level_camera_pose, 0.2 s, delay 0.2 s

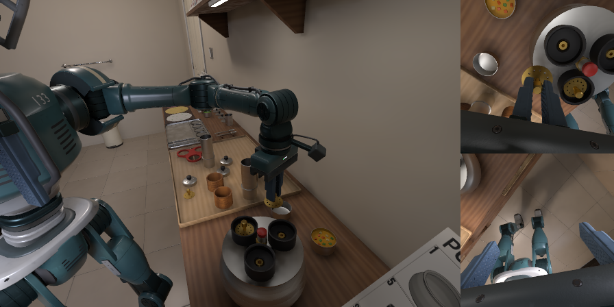R -221 120 109, 0 100 0, -31 0 -95, 110. L 77 335 402, -1 100 1, -72 0 -69, 13. Base. Camera 1364, -4 48 88, 100 8 0
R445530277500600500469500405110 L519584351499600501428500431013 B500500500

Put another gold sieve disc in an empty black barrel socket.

L522587336500600501428500431000
